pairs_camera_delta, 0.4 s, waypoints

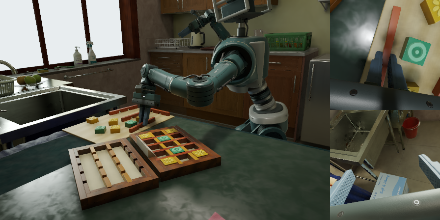R 103 -473 1638, -83 49 26, 18 -19 96, 110. L -90 51 1075, -14 99 4, -83 -14 54, 11. Base. Camera 391, -4 -95 -30

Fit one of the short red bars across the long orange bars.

L: position x=-1 y=-43 z=-16 rotation rx=+0.0 ry=+0.2 rz=+0.1 grip=-11 | base forward=+0 left=+0 turn_left=+0.0
